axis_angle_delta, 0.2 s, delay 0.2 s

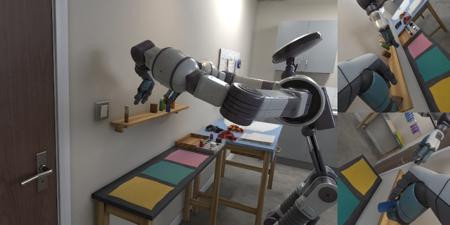R 696 220 1214, 44 2 -90, -3 100 0, 20, tips 21 36 153, 30 76 156, 5 76 154. L 705 518 1256, 36 6 -93, -16 99 0, 38, tips 21 -28 154, 30 -87 155, 6 -87 155. Base. Camera 51 1520 1437, 44 -88 -19, -89 -46 6

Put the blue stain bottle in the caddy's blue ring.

right position: -2.6 -8.6 -2.6; rotation: -0.01 0.13 -0.99 6.8; gripper: 0.5; thumb: 0.2 1.4 -0.3; index: 0.0 -1.1 -0.3; middle: 0.0 -0.4 -0.2
left position: 0.1 0.0 0.0; rotation: 0.98 0.07 0.19 0.1; gripper: 3.8; thumb: 0.0 0.0 0.0; index: 0.0 0.0 0.0; middle: 0.0 0.0 0.0
base: 0.0 0.0 0.0
